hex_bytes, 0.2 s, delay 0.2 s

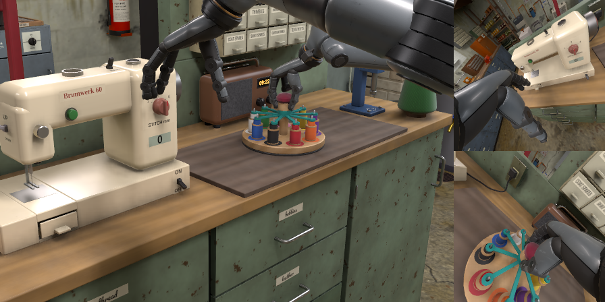R 156 416 1535, -1 100 1, -79 -1 61, 25, tips 17 25 123, 25 66 125, 6 68 124, -14 43 57. L -60 242 963, -1 100 0, 95 1 -31, 96, tips 17 13 122, 29 -106 123, 6 -107 125, -18 -107 121. Camera 538, 0 34 94, 100 -1 0

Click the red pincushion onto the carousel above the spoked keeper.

7FC7FF818800800800E5F80680D7F38007F07F88008008008008008007FF800800800800800000800800800800800800800800800800800800
